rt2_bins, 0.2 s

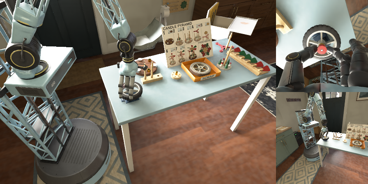R 533 111 115, 0 0 -100, -11 -99 0, 27, tips 0 -26 175, 30 94 177, 0 24 177, -30 94 176. Base. Camera 696 -635 803, -11 70 -70, 99 13 -3

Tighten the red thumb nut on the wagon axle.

0 128 128 129 129 128 44 235 128 128 128 128 128 128 128 128 128 128 128 128 128 128 128
